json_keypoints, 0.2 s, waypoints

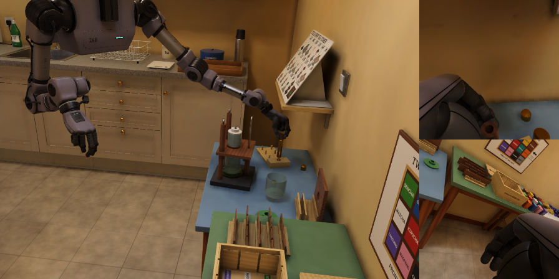R 346 -286 252, 2 -5 -100, 100 2 2, 24, tips 15 27 125, 22 66 125, 5 66 125, -11 40 66, -27 38 60. L 602 591 130, 38 -29 -88, -60 -80 0, 13, tips 15 -32 124, 21 -59 126, 5 -62 126, -11 -40 63, -27 -37 57. Base. Camera 1352 -854 792, -58 70 -40, 75 65 5
{"right": {"points": [343.1, -280.0, 371.4, 324.1, -286.1, 251.0, 367.9, -285.2, 252.0], "thumb": [15.3, 27.3, 124.6], "index": [22.2, 66.3, 125.3], "middle": [5.0, 66.0, 125.2], "ring": [-11.3, 40.1, 65.7], "little": [-27.1, 37.8, 59.9]}, "left": {"points": [556.0, 625.2, 235.0, 591.8, 577.5, 129.6, 611.8, 604.2, 129.5], "thumb": [14.5, -32.0, 124.3], "index": [21.5, -58.8, 125.9], "middle": [5.0, -61.7, 125.5], "ring": [-11.4, -40.0, 62.9], "little": [-27.1, -37.4, 56.8]}, "base": [0.0, 0.0, 0.000]}

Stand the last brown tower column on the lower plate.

{"right": {"points": [342.7, -279.1, 370.8, 323.8, -284.9, 250.5, 367.2, -284.0, 251.4], "thumb": [15.4, 27.8, 124.1], "index": [22.1, 66.4, 125.3], "middle": [5.0, 66.7, 125.3], "ring": [-11.5, 40.4, 65.6], "little": [-27.2, 38.0, 59.4]}, "left": {"points": [555.6, 625.5, 257.6, 595.1, 582.6, 152.3, 607.5, 599.3, 152.2], "thumb": [16.0, -45.3, 120.6], "index": [20.5, -51.1, 122.8], "middle": [5.0, -54.7, 122.5], "ring": [-11.4, -40.0, 60.5], "little": [-27.1, -37.5, 55.1]}}
